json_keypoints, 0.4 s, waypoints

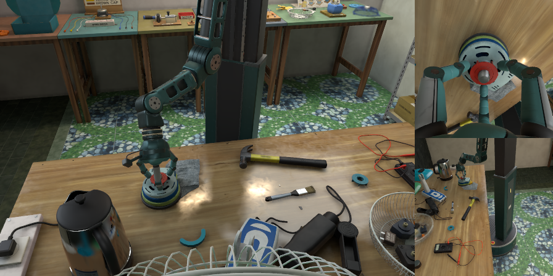R 433 -40 81, -5 0 -100, -83 -56 4, 60, tips 0 -39 152, 33 19 152, -33 19 152. Base. Camera 1024 409 766, -73 -34 -59, -42 91 0
{"arm": {"points": [438.8, -39.7, 201.0, 465.9, -17.9, 79.4, 399.6, -62.3, 82.8], "thumb": [0.0, -38.7, 152.1], "index": [33.1, 19.1, 152.0], "middle": [-32.6, 18.8, 151.9]}, "base": [0.0, 0.0, 0.000]}

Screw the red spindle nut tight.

{"arm": {"points": [439.4, -41.0, 201.2, 437.2, -0.1, 81.2, 430.6, -82.1, 81.5], "thumb": [0.0, -39.7, 152.1], "index": [34.2, 20.1, 152.0], "middle": [-34.3, 19.6, 151.9]}, "base": [0.2, 0.0, 0.000]}
